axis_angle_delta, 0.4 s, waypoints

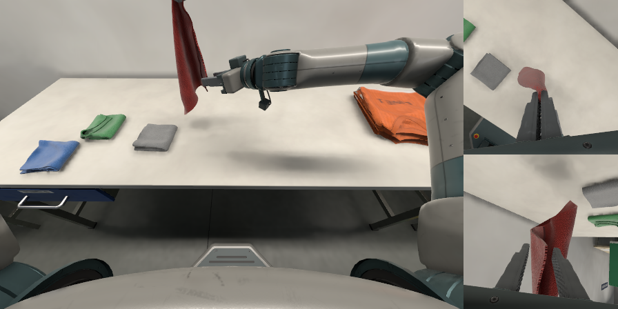R 646 68 1035, 64 67 -38, -72 69 0, 41. L 671 128 1232, 21 0 -98, 70 -70 15, 3. Base. Head 0 52. Camera 131 0 1289, 61 0 -79, 0 -100 0

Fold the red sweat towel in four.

right position: 0.0 0.0 0.0; rotation: 0.28 -0.63 0.73 0.5
left position: 0.0 -0.1 0.0; rotation: -0.20 -0.25 -0.95 0.3; gripper: 0.0
base: 0.0 0.0 0.0
